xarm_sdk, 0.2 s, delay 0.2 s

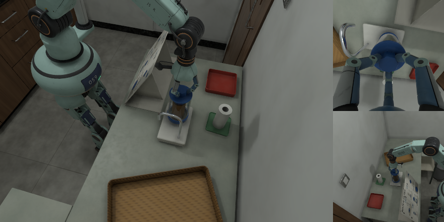R 574 -13 226, 0 0 -100, 19 98 0, 36, tips 0 -26 145, 22 12 145, -23 14 145. Base. Camera 712 -509 828, -21 52 -83, 91 41 3
arm.set_servo_cartesian([573.9, -12.9, 225.6, -179.8, 0.0, 168.9])
arm.set_gripper_position(218)
arm.move_thumb(0.0, -26.5, 145.4)
arm.move_index(22.5, 12.5, 145.0)
arm.move_middle(-22.7, 13.8, 145.5)
base.move(0.0, 0.0, 0.0)

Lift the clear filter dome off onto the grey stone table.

arm.set_servo_cartesian([574.3, -13.0, 234.1, -179.8, 0.0, 178.4])
arm.set_gripper_position(129)
arm.move_thumb(0.0, -1.8, 133.2)
arm.move_index(-6.8, -3.2, 126.5)
arm.move_middle(7.3, -5.4, 126.4)
base.move(-0.1, -0.1, 0.0)
